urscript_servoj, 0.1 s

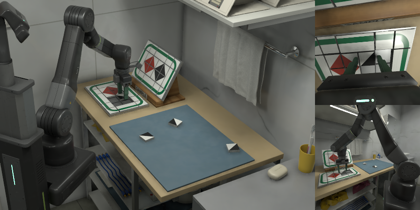R joints -3 42 83 0 55 39, 578 -39 28, 0 1 -100, -59 -81 -1, 58. Torso joints 347. Base. Camera -1330 -1089 1215, 79 36 -50, 42 -91 2
servoj([-0.0476, 0.7306, 1.4572, 0.0083, 0.9518, 0.6726])
rq_move(120)
set_torso([0.347])
set_base([0.000, 0.000, 0.0000])

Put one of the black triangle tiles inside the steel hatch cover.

servoj([-0.0487, 0.7292, 1.4544, 0.0077, 0.9560, 0.6739])
set_base([0.000, 0.000, 0.0001])
